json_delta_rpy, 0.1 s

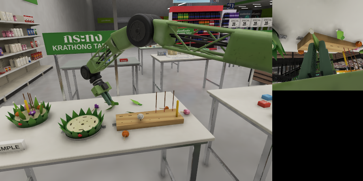R 988 35 70, -64 -4 -77, 10 -99 -3, 9. Base. Camera 328 597 490, 60 -71 -36, -77 -63 -3

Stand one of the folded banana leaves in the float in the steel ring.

{"arm": {"position": {"x": 3.1, "y": 6.5, "z": 9.2}, "rotation": {"roll": 1.9, "pitch": -3.5, "yaw": 0.9}}}
